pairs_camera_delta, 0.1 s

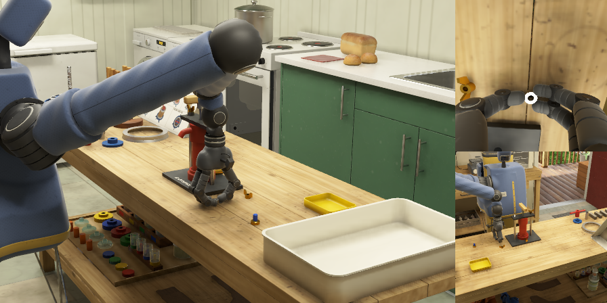R -37 151 2097, -1 96 28, -85 14 -51, 11, tips 0 -21 158, 15 12 160, -15 12 160. Camera 742, 0 -96 -28

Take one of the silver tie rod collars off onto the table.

position x=+0 y=+0 z=+0 thumb thumb_x=+0 thumb_y=-1 thumb_z=+0 index index_x=+0 index_y=+1 index_z=+0 middle middle_x=+0 middle_y=+1 middle_z=+0
